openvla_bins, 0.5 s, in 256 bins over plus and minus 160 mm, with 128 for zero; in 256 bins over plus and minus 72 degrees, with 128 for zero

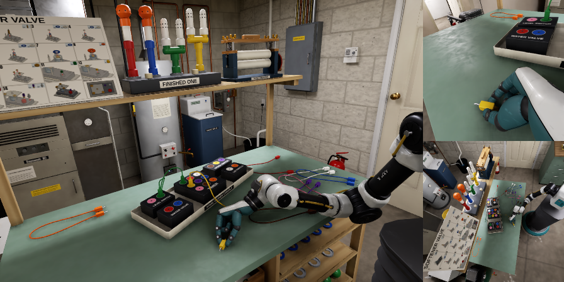R 37 309 739, -26 89 -37, -91 -9 42, 2, tips 16 33 124, 16 57 126, 6 44 67, -10 40 59, -21 40 54. Base. Camera 547, -6 -94 -32

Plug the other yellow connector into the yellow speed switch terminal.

125 88 136 136 127 125 0 127 122 130 127 134 130 128 129 126 128 129 127 128 129 126 128 128 128
